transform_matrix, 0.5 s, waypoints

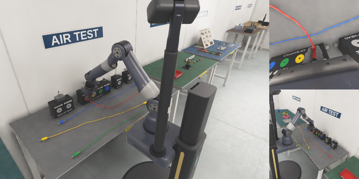R 614 104 64, 30 -1 -95, 3 100 0, 14. Base. Camera -366 724 800, 56 -66 -50, -75 -66 3
matrix: -0.953 0.027 0.302 0.614 0.025 1.000 -0.009 0.104 -0.303 -0.001 -0.953 0.064; gripper: 0.014
base: 0.000 0.000 0.000

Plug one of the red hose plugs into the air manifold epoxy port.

matrix: -0.943 0.027 0.333 0.633 0.027 1.000 -0.004 0.104 -0.333 0.005 -0.943 0.066; gripper: 0.000
